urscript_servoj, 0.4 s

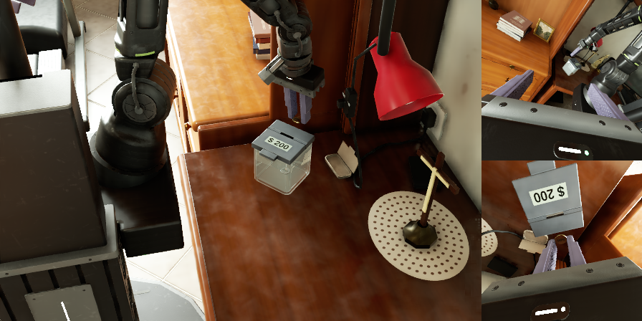R joints 105 -18 23 135 17 35 -46, 141 -531 143, 11 -13 -99, 75 67 0, 23. L joints 61 59 89 102 -9 73 126, 422 38 344, -29 -88 -37, -92 16 36, 110. Torso joints 532. Camera -902 -195 1008, 72 -14 -68, -20 -98 -2
servoj([1.8336, -0.3225, 0.3947, 2.3547, 0.2928, 0.6111, -0.8055]) # right
rq_move(202) # right
servoj([1.0646, 1.0213, 1.5593, 1.7878, -0.1623, 1.2699, 2.2061]) # left
rq_move(0) # left
set_torso([0.532])

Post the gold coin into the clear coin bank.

servoj([1.8267, -0.2910, 0.3872, 2.3673, 0.2991, 0.5653, -0.8206]) # right
rq_move(204) # right
